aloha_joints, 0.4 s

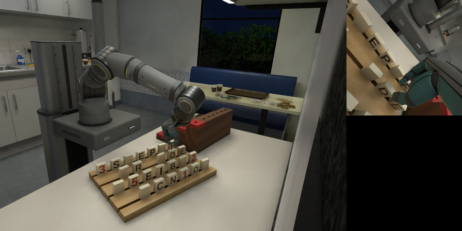R joints 30 57 40 64 -10 100 -161, 483 -21 929, 7 20 -98, -95 32 0, 10, tips 12 24 104, 13 56 105, 6 36 63. Torso joints 551. Base. Camera 842 -627 1274, -48 81 -32, 85 52 4
[0.529, 0.993, 0.695, 1.109, -0.172, 1.754, -2.801, 0.12, 0.012, 0.024, 0.104, 0.013, 0.056, 0.105, 0.006, 0.036, 0.063, 0.551, 0.000, 0.000, 0.000]

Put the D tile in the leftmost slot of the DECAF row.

[0.534, 0.997, 0.691, 1.115, -0.176, 1.744, -2.806, 0.12, 0.012, 0.024, 0.104, 0.012, 0.055, 0.105, 0.006, 0.036, 0.063, 0.551, 0.000, 0.000, 0.000]
